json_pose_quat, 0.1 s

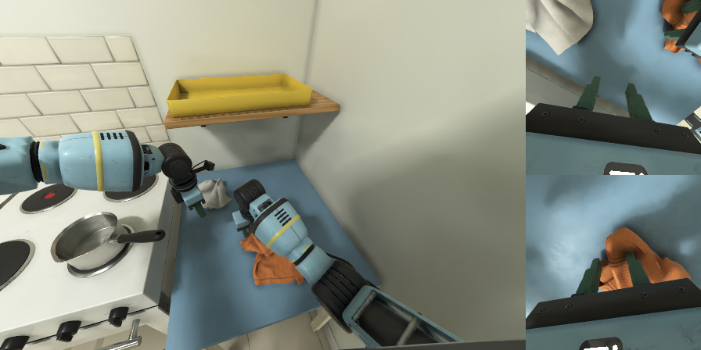R 515 19 827, 6 1 -100, 36 -93 1, 42. L 537 189 941, 8 -5 -100, -84 -54 -4, 43. Base. Head -3 40. Camera 154 -4 1401, 76 -4 -64, -5 -100 0
{"right": {"position": [0.515, 0.019, 0.827], "rotation": [0.001, -0.983, -0.183, -0.029], "gripper": 0.042}, "left": {"position": [0.537, 0.189, 0.941], "rotation": [0.004, 0.875, -0.482, 0.048], "gripper": 0.043}, "base": [0.000, 0.000, 0.000], "head": [-0.048, 0.700]}

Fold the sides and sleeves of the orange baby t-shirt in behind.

{"right": {"position": [0.514, 0.019, 0.823]}, "left": {"position": [0.537, 0.189, 0.940]}}
